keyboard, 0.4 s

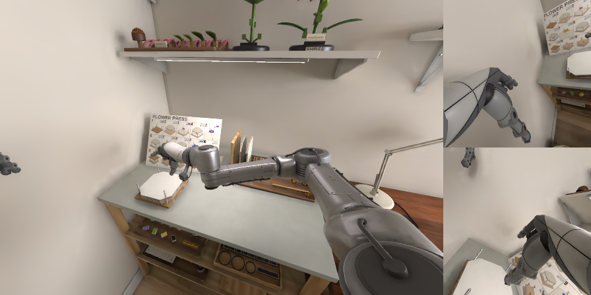R -240 377 512, -56 77 30, -67 -63 38, 62, tips 10 -3 134, 16 102 137, 7 47 81, -11 44 71. L -513 253 263, 0 100 0, 45 0 -89, 104, tips 9 10 133, 25 -112 135, 6 -113 135, -11 -113 131. Base. Head -27 30. Camera 558, 0 51 86, 100 0 0

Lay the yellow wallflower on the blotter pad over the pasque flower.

R> d74 r22 w12 k7 e5 l3 x17 thumb 1 10 -3 index 0 -9 0
